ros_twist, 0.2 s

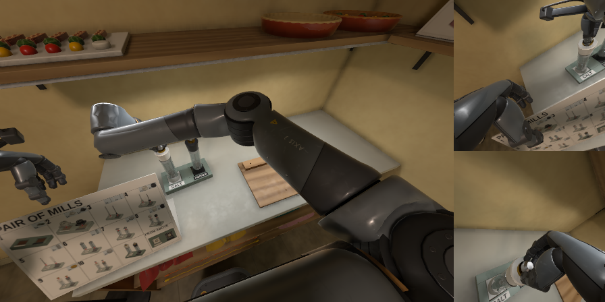R 607 120 261, 0 0 -100, 73 -69 0, 19, tips 16 28 123, 25 64 125, 6 63 125, -14 43 56. L 434 357 336, -34 -9 -94, -90 -26 35, 59, tips 17 -9 124, 27 -85 125, 6 -85 125, -16 -85 121. Base. Head -16 47. Camera 127 -20 684, 66 -19 -73, -28 -96 0

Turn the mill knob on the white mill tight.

right_twist: {linear: {x: 0.004, y: -0.002, z: -0.004}, angular: {x: 0.01, y: -0.03, z: -0.15}}
right_gripper: {position: 0.021}
right_thumb: {thumb_x: 0.000, thumb_y: -0.011, thumb_z: 0.000}
right_index: {index_x: 0.000, index_y: 0.016, index_z: 0.000}
right_middle: {middle_x: 0.000, middle_y: 0.017, middle_z: 0.001}
right_ring: {ring_x: 0.000, ring_y: 0.000, ring_z: 0.000}
left_twist: {linear: {x: 0.000, y: 0.000, z: 0.000}, angular: {x: 0.00, y: 0.00, z: 0.00}}
left_gripper: {position: 0.060}
left_thumb: {thumb_x: 0.000, thumb_y: 0.000, thumb_z: 0.000}
left_index: {index_x: 0.000, index_y: 0.000, index_z: 0.000}
left_middle: {middle_x: 0.000, middle_y: 0.000, middle_z: 0.000}
left_ring: {ring_x: 0.000, ring_y: 0.000, ring_z: 0.000}
cmd_vel: {linear: {x: 0.000, y: 0.000}, angular: {z: 0.00}}
head: {pan: 0.00, tilt: 0.00}
